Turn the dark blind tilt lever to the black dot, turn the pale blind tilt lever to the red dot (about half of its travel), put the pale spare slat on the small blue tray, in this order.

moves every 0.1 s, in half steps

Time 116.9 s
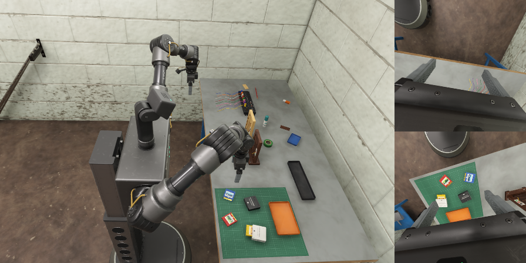C544 R558757451500600500499500600110e527656400 L501760622500600500499500600110e462663577

L500500500500500500460
L509504491499500496460
L524514474501500492460
L542524455502500484460
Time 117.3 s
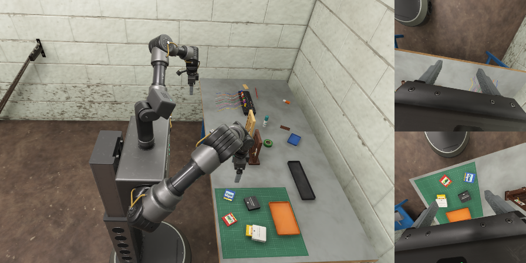C544 R559757451500600500499500600110e527656400 L504762619504600500499500600074e460664577

L556534441501500478460
L567538431500500474460
L572542426500500474460
L576542424500500472462
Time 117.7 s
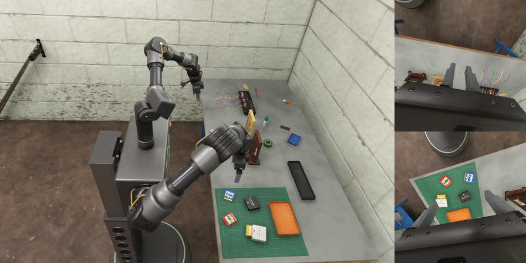C544 R558757451500600500499500600110e527656400 L517770605521598501499500600017e453670581

L576544424500500472500
L576542424500500472500e500550526
L576542424500500472500e508550527
L576540424500500472500
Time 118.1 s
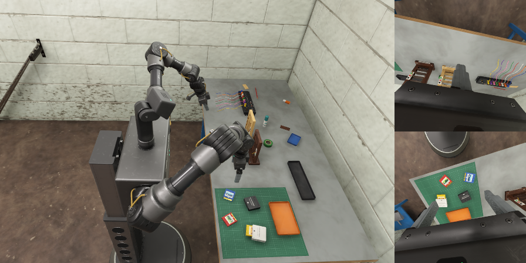C544 R558757451500600500499500600110e527656400 L533779590540592501499500600000e452680586

L574542424500498472500
L573542422500498472500
L573542422499500470500
L574540424502500471500
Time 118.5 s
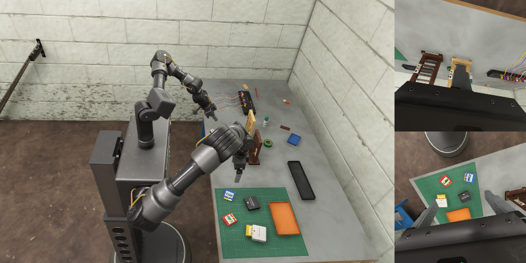C544 R558757451500600500499500600110e527656401 L546786577555584501498500600000e457695592

L574540424502500471500
L573540422500500472500
L572540425500500472500
L572540425502500471500
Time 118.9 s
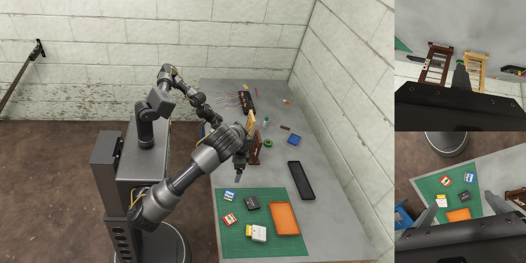C544 R558757451500600500499500600110e527656401 L561795561570571502498500600000e466717595

L572540425502500471500
L571540423502500471500
L572540425500500472500
L566538429500500474500
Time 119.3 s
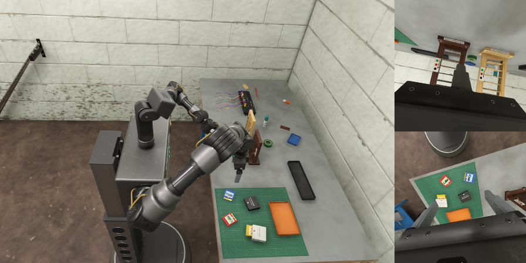C544 R558757451500600500499500600110e527656400 L576803546583556502498500600000e474745591

L558532441502498475500
L543526453503498479500
L531518465502500486500
L519510479500500490500
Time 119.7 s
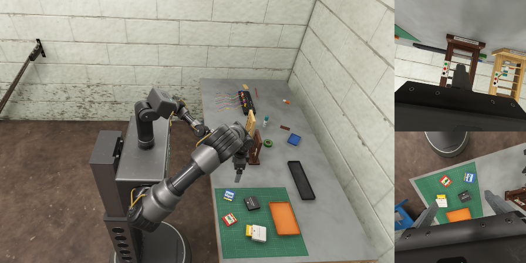C544 R559757451500600500499500600110e527656400 L585808536589545503497500600000e478766582

L512506488
L505504493
L504500497
hold
hold
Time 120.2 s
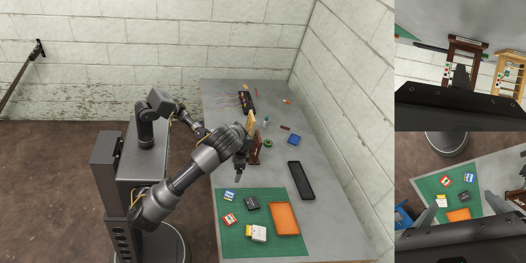C544 R558757451500600500499500600110e527656401 L587809534590543503496500600000e479769580

L502502498
L514510488500502498500
L529520475
L541528465
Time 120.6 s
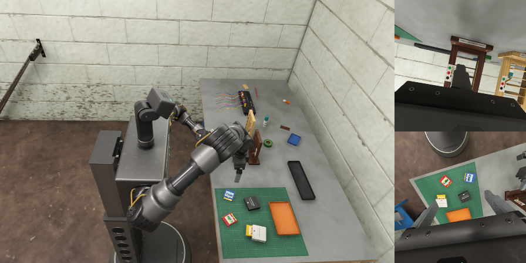C544 R558757451500600500499500600110e527656401 L591812531591542502497500600000e481772577

L549528462
L550520472
L546508485
L536500497
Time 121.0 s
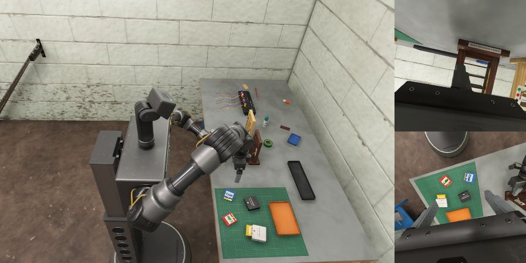C544 R559757451500600500499500600110e527656401 L601815526591542502497500600000e488779570

L526494498
L512492500
L502486500
L492482499e500488512
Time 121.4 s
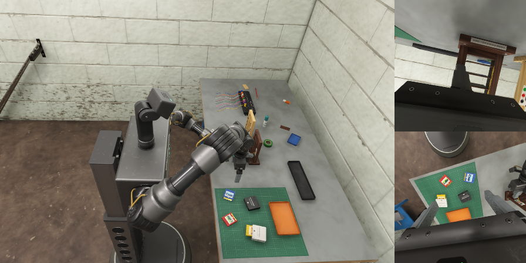C544 R559757451500600500499500600110e527656401 L603814526591542502497500600000e490779569

L488478500e498486514
L488474500e498486514
L492470499e498486512
L498468500502500498500
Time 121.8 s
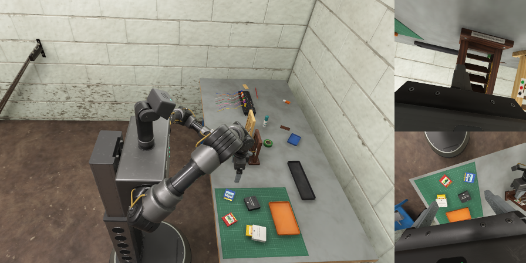C544 R558757451500600500499500600110e527656400 L600809526591542502497500600000e490776572

L504468501
L510472500
L514474500
L512482500
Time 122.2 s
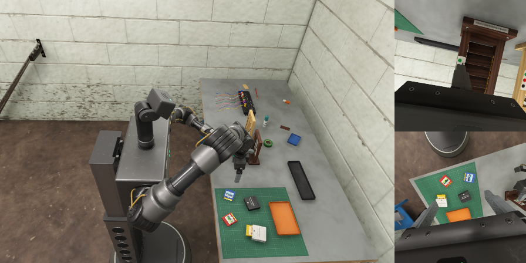C544 R558757451500600500499500600110e527656400 L602803526591542503497500600000e491774573

L510488500
hold
hold
hold
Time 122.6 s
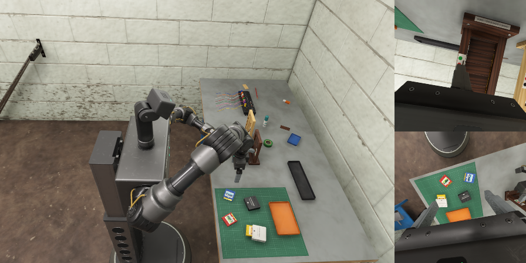C544 R558757451500600500499500600110e527656400 L602802526591542503497500600000e492774573

L480502501
L458506506
L448514534
L456520567500500500500
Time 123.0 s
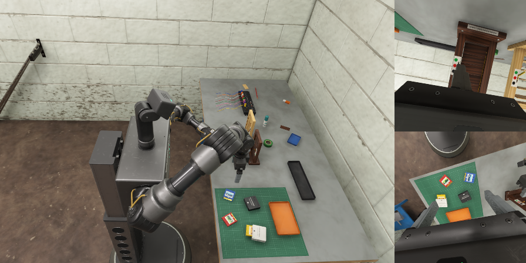C544 R559757451500600500499500600110e527656400 L595804530591542503497500600000e487772576

L467524590
R500500500 L479524590
L489520572e478454530
L492514554500500502500e487466520
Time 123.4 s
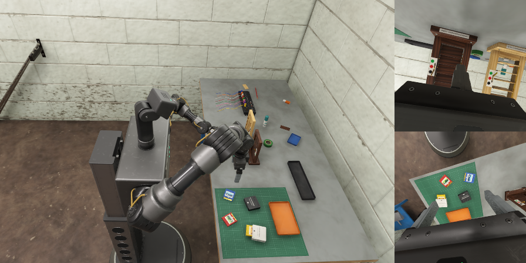C544 R558757451500600500499500600110e527656400 L591808545591542502497500600000e479763584

L495508533
L497504519
hold
hold
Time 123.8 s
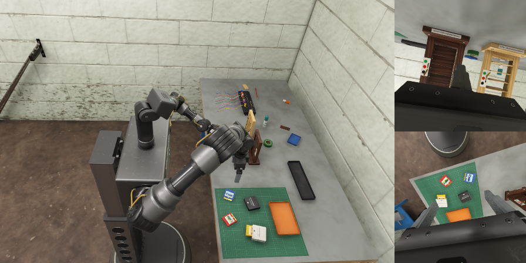C544 R558757451500600500499500600110e527656400 L590809551591542503497500600000e477760585

L500502500
hold
hold
hold
L501504518
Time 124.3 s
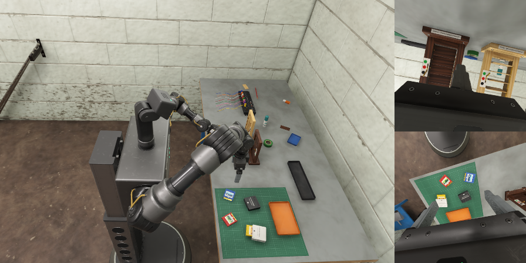C544 R558757451500600500499500600110e527656400 L590810551591542503497500600000e477760585

L504510542
L508516568
L512520579
L512520583498500500500
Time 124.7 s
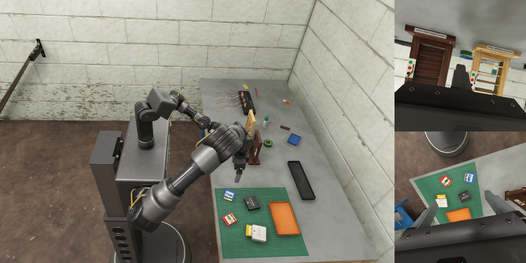C544 R558757451500600500499500600110e527656400 L592812560591542503497500600000e476758587

L515518573
L526510551
L534506527
L534500509
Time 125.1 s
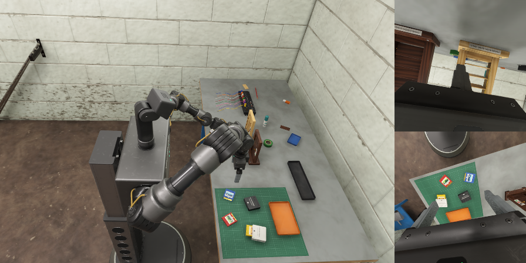C544 R558757451500600500499500600110e527656400 L597815573591542502498501600000e478758586

L525496502
L512490500
L500484500
L492480499
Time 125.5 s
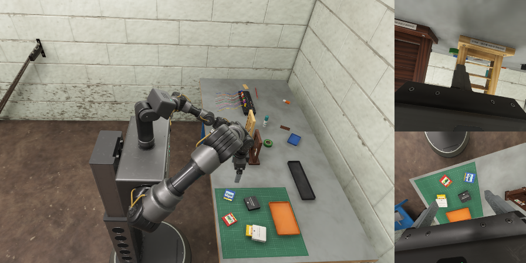C544 R558757451500600500499500600110e527656400 L600814574590542502497501600000e480759585

L488478500
L490478500
L492474499
L496478501
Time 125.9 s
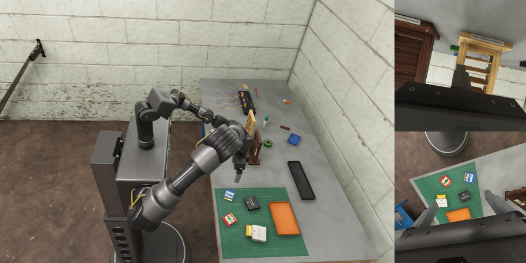C544 R558757451500600500499500600110e527656400 L598811574590543502497501600000e478755587

L500482500
hold
hold
hold
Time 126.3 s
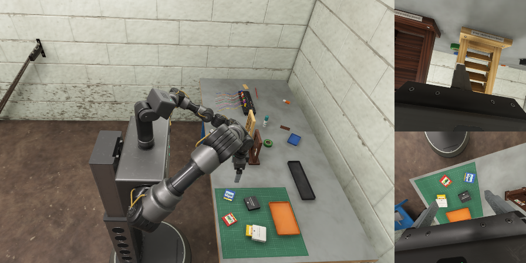C544 R558757451500600500499500600110e527656400 L597808574590543502497501600000e478754588

L506494501
L506492501
L508492501
L509492503
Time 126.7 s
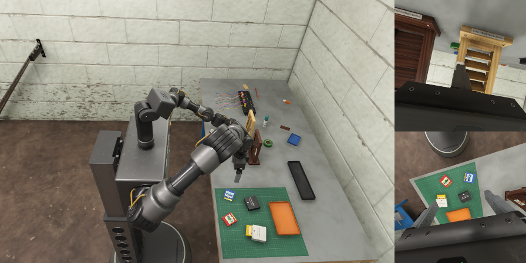C544 R558757451500600500499500600110e527656400 L598807574590543502497501600000e478753588

hold
hold
hold
R506506489500508500460 L482500499
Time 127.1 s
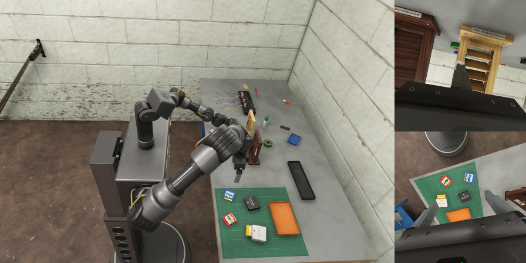C544 R558757451500600500499500600110e527656400 L598807574590543502497501600000e478753588

R513516476500518500460 L457500496
R520524461500526500460 L436494491
R523528452500532500500e534522460 L433482486500500502500
R526534445500538500462e543530451 L435470484
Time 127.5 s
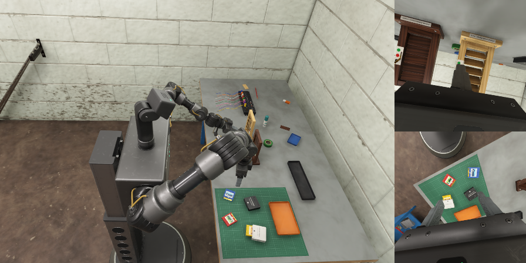C544 R563762443500600500519500598073e531659395 L585805572590543502497501600000e472746591

R530536443500540500500e541530451 L438462481501500504500
R532536443500540500500 L440458481501500504500
R530536445500540500500 L442458480501502504500
R528536445500540498500e535536450 L441458483501502504500
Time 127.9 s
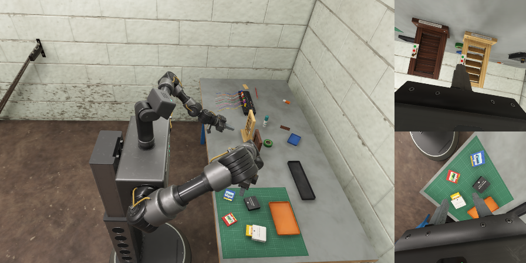C544 R569770432500600500546500589057e539665386 L573796568589546502498500600000e467730595

R528534443500538498500e535540448 L441458483501502504500
R530536443500540500500e532542447 L441458483501502504500
R530536443500540500500e532546447 L445460482501500504500
R530536443500540500500e529544449 L457468486501500504500e491442495
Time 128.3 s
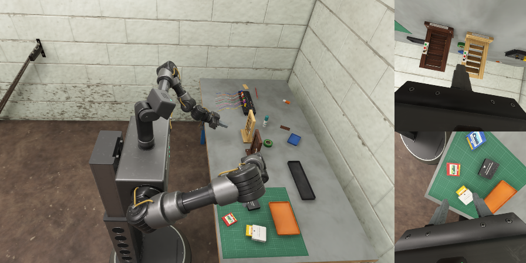C544 R575777420500600500569500573057e546673375 L562788565587549502498500600000e466712595

R530534445500540500500e525546448 L470478490
R530536445498540500500e523550448 L481488495
R528536445500538500500 L490494498
R530536445500538498500 L496496499
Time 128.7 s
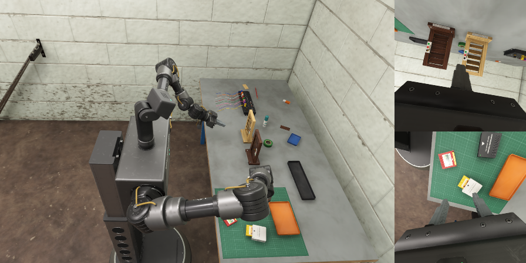C544 R581784409500600500586500551057e550683364 L558786564587549502498500600000e465707595

R530536443500540498500
R528534445500540500500e512546458
R528534445500540500500e512552458 L500500500
R530536445500540500500
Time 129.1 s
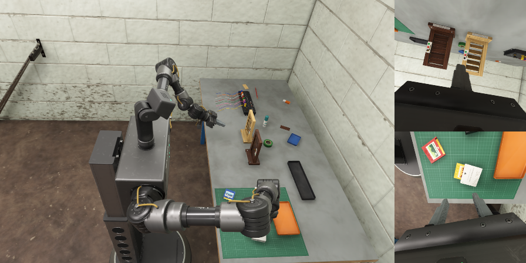C544 R586791400500600500596500528057e553691356 L558786564587549502498500600000e465707595

R528536445500538500500
R525530452500532500500
R520524461498528498500
R514516474498520498500
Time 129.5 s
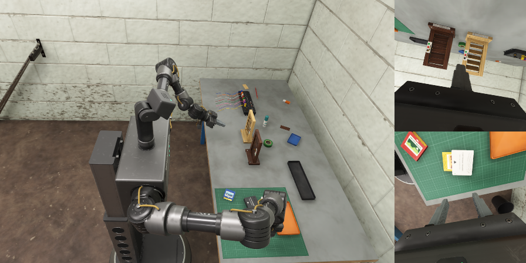C544 R592797389500600500600500503057e553698350 L558786564587549502498499600000e465707595

R508512483500512500500
R505506491500506500500
R503504495500504500500
R502500498
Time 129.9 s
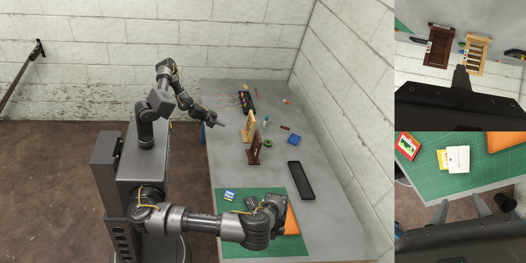C544 R593799387500600500600500498057e554699349 L558786564587549502498499600000e465707595

hold
hold
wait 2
B500500504
B500500510
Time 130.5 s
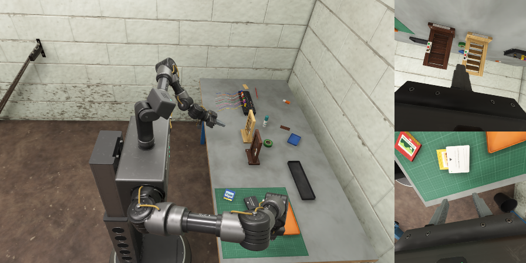C544 R593799387500600500600500498057e554699349 L558786564587549502498499600000e464707595

B500500519
B500500527
R499500504 L498500502 B500500534
B500500541
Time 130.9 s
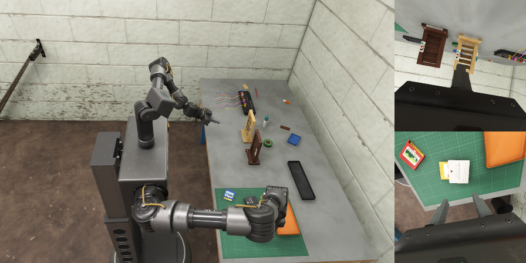C544 R595799396500600500600500504057e560699357 L550786570587549507492499600000e453707596

R500500502 B500500548
L498500500 B500500554
B500500560
L496500501 B500500566
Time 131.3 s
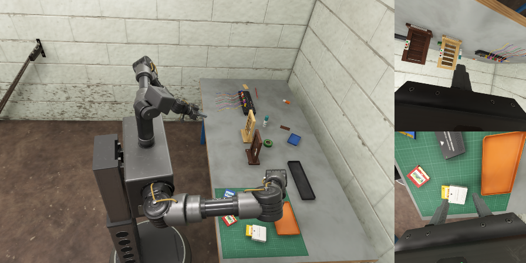C544 R600799422500600500598500521057e570699376 L526786586584549522476499597000e428706595

R498498502 B500500570
B500500575
L500498500 B500500579
B500500581
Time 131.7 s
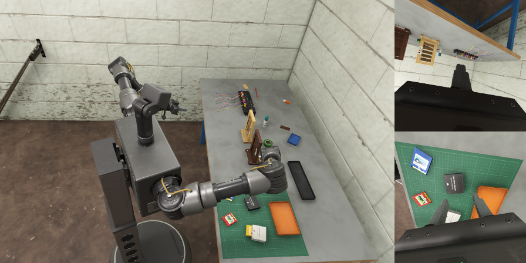C544 R599799451500600500592500539057e580699405 L496786599579549537458500591000e394706587

R500500500 B500500583
B500500586
L498500500 B500500587
B500500587
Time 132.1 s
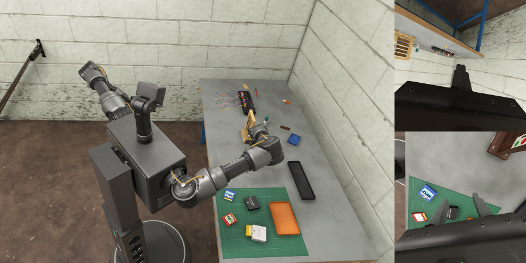C544 R591799489500600500580500560057e583699439 L455786606568549555437500578000e358706570

B500500587
B500500586
B500500583
B500500582
